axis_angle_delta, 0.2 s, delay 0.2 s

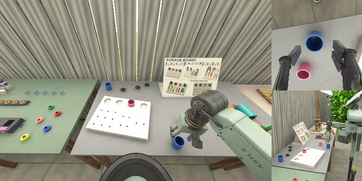R 418 -212 93, 0 0 -100, 18 98 1, 70. Base. Head 0 42. Camera 239 0 553, 74 0 -67, 0 -100 0

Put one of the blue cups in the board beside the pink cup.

position: -0.4 -0.5 -0.7; rotation: -0.17 0.98 0.14 0.2
head: 0.1 0.0
